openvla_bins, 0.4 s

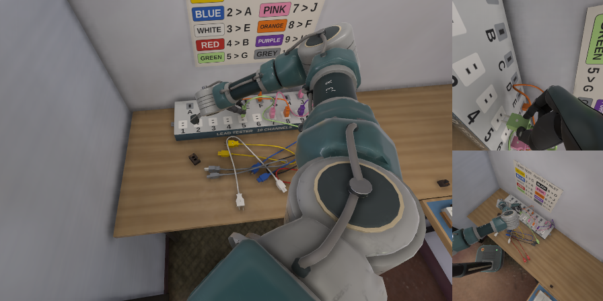R 63 -162 799, 70 30 65, -14 -83 54, 6, tips 17 31 124, 16 58 125, 7 45 62, -10 43 56, -22 42 50. Base. Head -45 57. Camera 693, 0 -54 -84

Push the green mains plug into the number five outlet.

126 130 133 130 144 113 0 128 128 128 128 128 128 128 128 128 128 128 128 128 128 128 128 128 128 128 128
